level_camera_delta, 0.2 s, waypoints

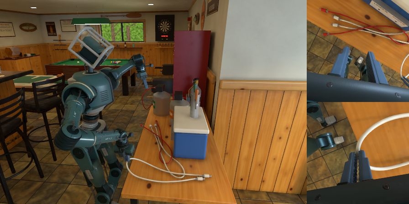R -165 719 927, 9 96 27, 96 -1 -29, 6. L -58 384 1334, 24 97 5, 20 0 -98, 33. Base. Camera 1605, 0 36 93, 100 1 0

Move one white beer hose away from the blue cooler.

R484563506500500499494 L500500500500501500500 B500499500
